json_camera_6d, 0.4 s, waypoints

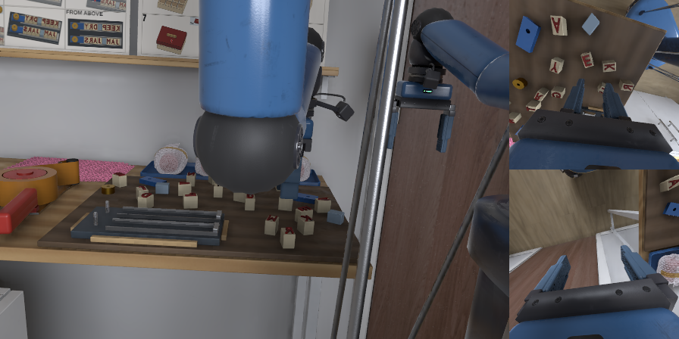R 326 -52 868, -6 97 25, -100 -7 4, 94. L 55 30 721, -6 96 26, 6 27 -96, 36. Base. Camera 288, 6 -97 -25
{"right": {"position": [0.326, -0.052, 0.868], "rotation": [-0.061, 0.250, -0.966, -0.997, -0.070, 0.045], "gripper": 0.094}, "left": {"position": [0.055, 0.030, 0.721], "rotation": [0.996, 0.045, 0.077, 0.063, 0.267, -0.962], "gripper": 0.036}, "base": [0.000, 0.000, 0.000]}

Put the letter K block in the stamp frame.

{"right": {"position": [0.326, -0.052, 0.868], "rotation": [-0.061, 0.250, -0.966, -0.997, -0.070, 0.045], "gripper": 0.094}, "left": {"position": [0.081, 0.049, 0.699], "rotation": [0.952, -0.025, 0.305, 0.300, 0.262, -0.917], "gripper": 0.036}, "base": [0.000, 0.000, 0.000]}
